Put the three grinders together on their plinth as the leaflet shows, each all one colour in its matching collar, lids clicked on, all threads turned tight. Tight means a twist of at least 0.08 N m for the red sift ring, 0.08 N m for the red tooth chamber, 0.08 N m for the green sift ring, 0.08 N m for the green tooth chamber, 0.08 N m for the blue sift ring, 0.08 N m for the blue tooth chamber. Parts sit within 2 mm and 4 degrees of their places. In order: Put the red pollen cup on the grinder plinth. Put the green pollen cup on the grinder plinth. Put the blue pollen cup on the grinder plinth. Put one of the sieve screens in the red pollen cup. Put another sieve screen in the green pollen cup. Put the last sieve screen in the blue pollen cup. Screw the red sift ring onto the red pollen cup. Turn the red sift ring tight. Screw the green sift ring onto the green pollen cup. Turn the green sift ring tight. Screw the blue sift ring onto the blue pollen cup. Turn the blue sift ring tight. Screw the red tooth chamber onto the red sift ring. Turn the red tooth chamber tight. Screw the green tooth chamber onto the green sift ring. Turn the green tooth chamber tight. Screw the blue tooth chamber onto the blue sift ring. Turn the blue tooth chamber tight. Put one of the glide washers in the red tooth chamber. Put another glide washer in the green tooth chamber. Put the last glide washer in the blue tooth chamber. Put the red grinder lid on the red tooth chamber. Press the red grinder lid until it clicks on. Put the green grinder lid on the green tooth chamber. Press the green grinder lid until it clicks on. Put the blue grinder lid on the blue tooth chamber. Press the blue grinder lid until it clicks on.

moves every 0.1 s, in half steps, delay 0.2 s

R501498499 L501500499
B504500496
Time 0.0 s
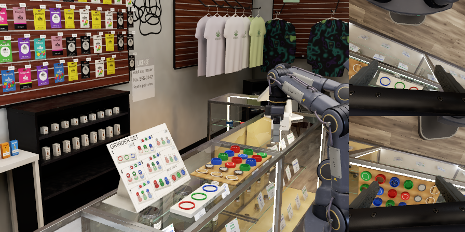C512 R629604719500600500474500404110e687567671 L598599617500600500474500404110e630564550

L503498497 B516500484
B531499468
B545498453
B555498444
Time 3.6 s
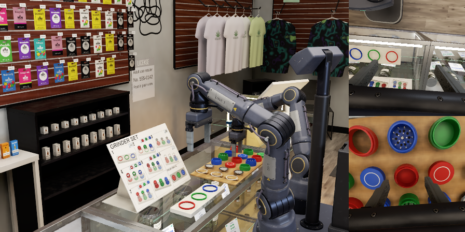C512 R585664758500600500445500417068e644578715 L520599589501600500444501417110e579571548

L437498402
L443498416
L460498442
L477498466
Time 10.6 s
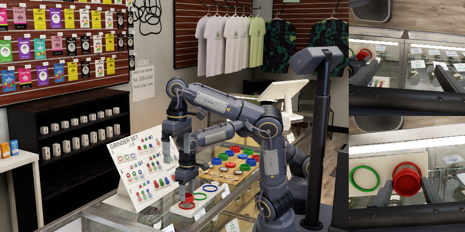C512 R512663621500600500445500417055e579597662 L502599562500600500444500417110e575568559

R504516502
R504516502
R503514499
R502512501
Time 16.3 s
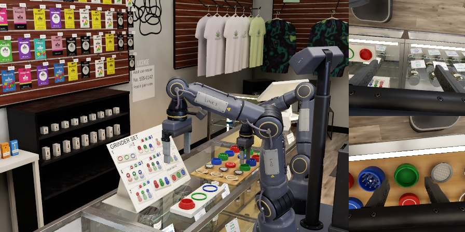C512 R591665731500600500445500417068e654570700 L502599562500600500444500417110e575568559

R501528498
R503522499
R503510499
hold
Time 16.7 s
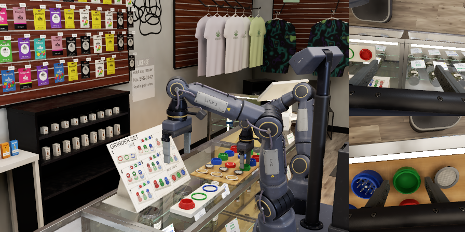C512 R591671731500600500445500417068e652571703 L502599562500600500444500417110e575568559

hold
R503500499500500500460
R503500499500500500460
R503500499500500500460
R501498498500500500460
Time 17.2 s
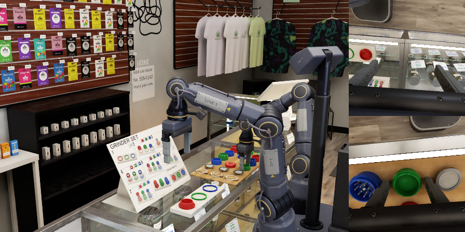C512 R591673731500600500445500417068e651571703 L502599562500600500444500417110e575568559

R501498498500500500490
R501498498500500500490
R503496499500500500490
R501488498
R497476492
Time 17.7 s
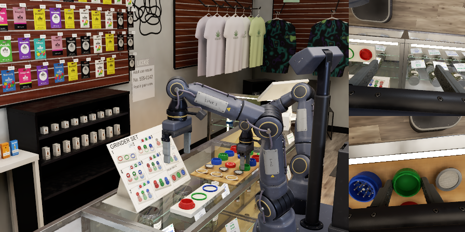C512 R591673731500600500445500417055e651571703 L502599562500600500444500417110e575568559

R481454471
R462436446
R439442416
R428466397
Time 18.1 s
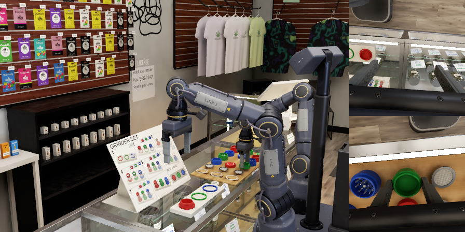C512 R590668728500600500445500417055e652570702 L502599562500600500444500417110e575568559

R421486389
R418494386
R416500385e421512515
R416500385e413516508
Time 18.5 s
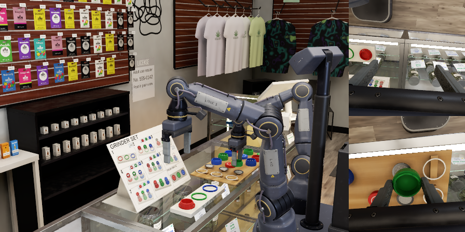C512 R575660709501600501445501417055e647570701 L502599562500600500444500417110e575568559

R420502387e407516499
R418506386
R420510387
R418512386
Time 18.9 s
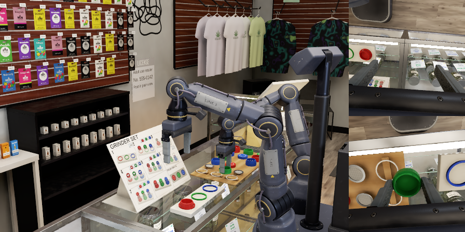C512 R558660686501600500445501417055e629573702 L502599562500600500444500417110e575568559

R418512386
R418512390
R424512397
R434510412
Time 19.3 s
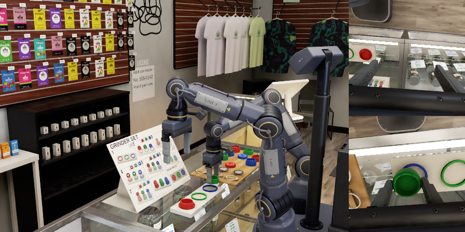C512 R541662662501600500445501417055e607578694 L502599562500600500444500417110e575568559

R457506438
R477502466
R492498489
hold
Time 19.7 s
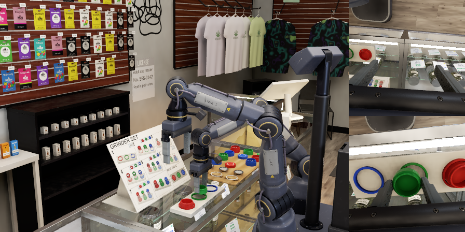C512 R527665643501600500445501417055e592585682 L501599562500600500444500417110e575568559

hold
hold
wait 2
R505498503
hold
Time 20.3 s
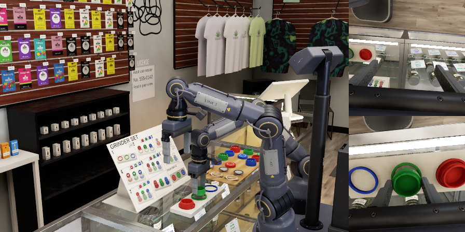C512 R526665642500600500445500417055e591586681 L502599562500600500444500417110e575568559

hold
hold
R502504501
R502510501
R502514501e495508506
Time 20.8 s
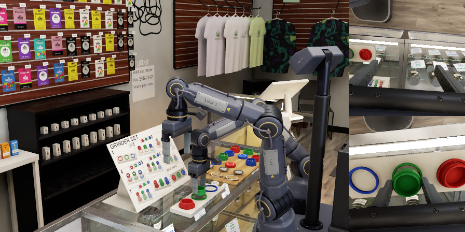C512 R526665642500600500445500417055e591586681 L502599562500600500444500417110e575568559

R503512499e495508506
R504512500
R504510502
R502510501
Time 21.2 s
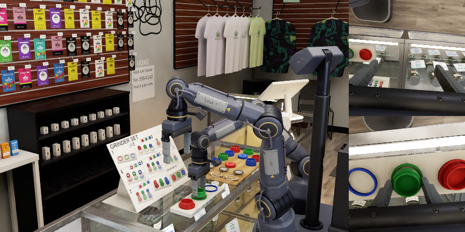C512 R526667642500600500445500417055e590587682 L502599562500600500444500417110e575568559

R502506501
hold
hold
R504500502499500502513
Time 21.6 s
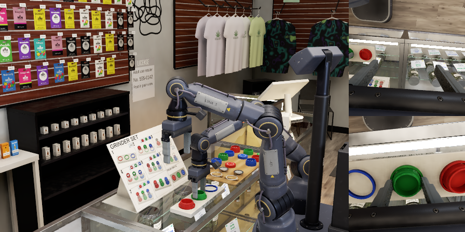C512 R526670642500600500445500417055e589588682 L502599562500600500444500417110e575568559

hold
hold
hold
R503500499
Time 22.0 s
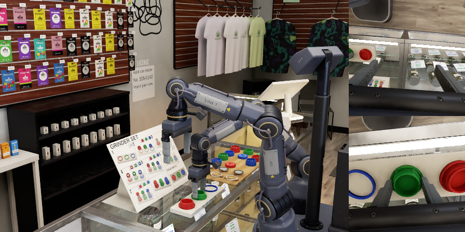C512 R526670642500600500445500417062e590587682 L502599562500600500444500417110e575568559

hold
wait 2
R502488501
R502474501
R504452502
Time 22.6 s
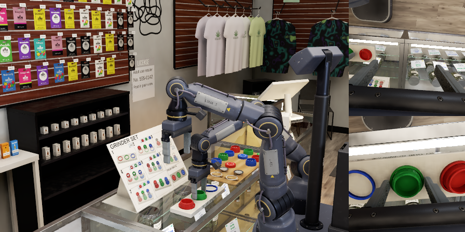C512 R526670642500600500445500417068e590587682 L502599562500600500444500417110e575568559

R506438505
R512448526
R521470553
R535488591
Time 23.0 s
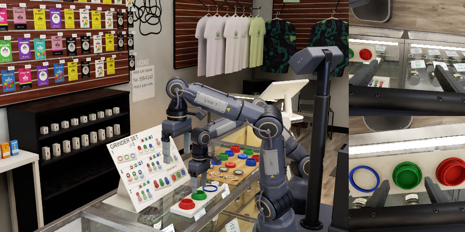C512 R526662643500600500445500417068e592585682 L502599562500600500444500417110e575568559

R545496616
R551498630
R552498633e566486564
R552498633e566490560
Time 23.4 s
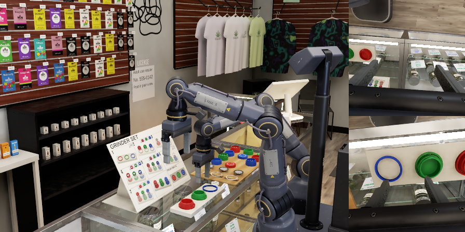C512 R532658659500600500445499417068e602580691 L502599562500600500444500417110e575568559

R551500635e565492550
R551500635e563494540
R552498638e558498536
R551498635
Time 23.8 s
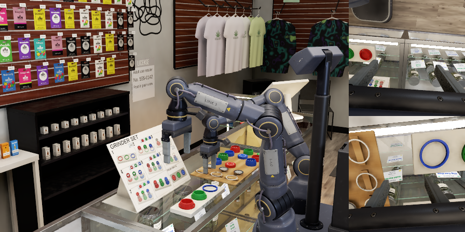C512 R542658686499600499445499417068e616578703 L502599562500600500444500417110e575568559

R551498635
R551500632
R551498635
R551500635
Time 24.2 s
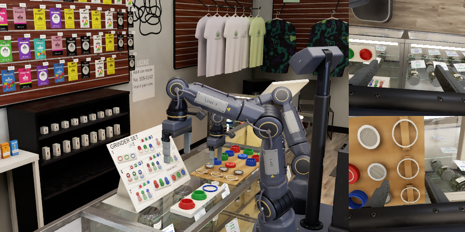C512 R552658714499600499445499417068e628577710 L502599562500600500444500417110e575568559

R551502635
R549508631503500499500
R551512632
R551518632e502536546
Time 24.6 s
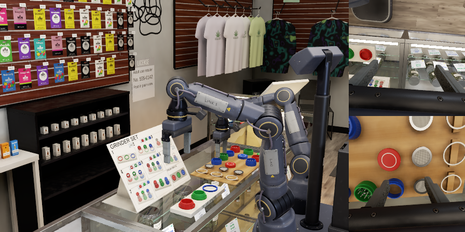C512 R562658742500600499445499417068e634579715 L502599562500600500444500417110e575568559

R551520632e499544551
R548520624
R541516607
R530510575
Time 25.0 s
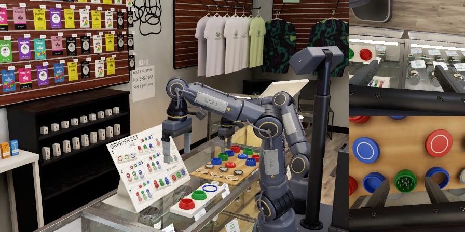C512 R573662770500600500445500417068e634587724 L502599562500600500444500417110e575568559

R517506542
R506500514
R503500504
hold
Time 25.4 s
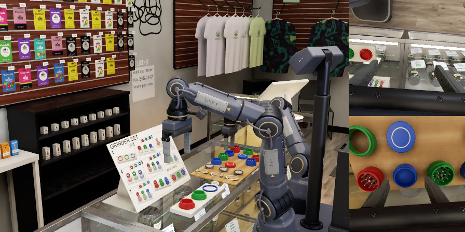C512 R579664787500600500445500417068e633594730 L502599562500600500444500417110e575568559

R501498498
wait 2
R499498497
R500498496
R500498496
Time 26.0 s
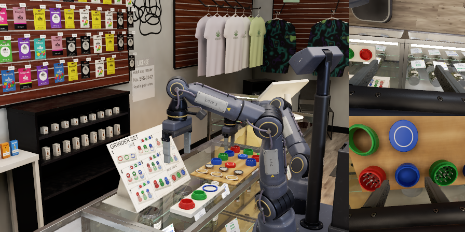C512 R579664787500600500445500417068e633594731 L502599562500600500444500417110e575568559

hold
hold
hold
R503508499
R505518498
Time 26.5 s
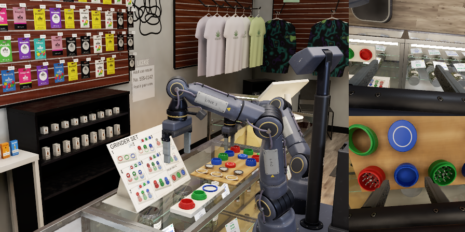C512 R579664787500600500445500417068e632594730 L502599562500600500444500417110e575568559

R505528498
R503530499
R501528498
R501522498
